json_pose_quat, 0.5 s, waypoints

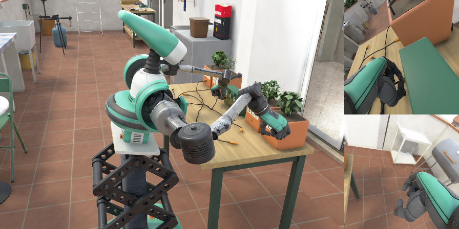R 473 -328 193, 12 18 -98, 82 -57 0, 12, tips 17 28 106, 17 66 108, 7 44 74, -10 40 66, -21 39 59. L 589 444 34, 14 2 -99, 15 -99 0, 0, tips 15 -38 106, 19 -53 108, 7 -45 63, -10 -44 56, -22 -42 51. Base. Camera -162 -1225 758, 23 88 -42, 97 -25 1
{"right": {"position": [0.473, -0.328, 0.193], "rotation": [0.051, -0.881, -0.461, -0.095], "gripper": 0.012, "thumb": [0.017, 0.028, 0.106], "index": [0.017, 0.066, 0.108], "middle": [0.007, 0.044, 0.074], "ring": [-0.010, 0.040, 0.066], "little": [-0.021, 0.039, 0.059]}, "left": {"position": [0.589, 0.444, 0.034], "rotation": [0.006, -0.995, -0.076, -0.071], "gripper": 0.000, "thumb": [0.015, -0.038, 0.106], "index": [0.019, -0.053, 0.108], "middle": [0.007, -0.045, 0.063], "ring": [-0.010, -0.044, 0.056], "little": [-0.022, -0.042, 0.051]}, "base": [0.000, 0.000, 0.000]}

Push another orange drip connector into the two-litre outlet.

{"right": {"position": [0.475, -0.328, 0.192], "rotation": [0.052, -0.881, -0.460, -0.094], "index": [0.018, 0.067, 0.107]}, "left": {"position": [0.589, 0.443, 0.034], "rotation": [0.004, -0.995, -0.072, -0.073], "thumb": [0.021, -0.060, 0.090], "index": [0.024, -0.031, 0.091], "ring": [-0.011, -0.043, 0.055], "little": [-0.021, -0.041, 0.051]}, "base": [0.000, 0.000, -0.001]}
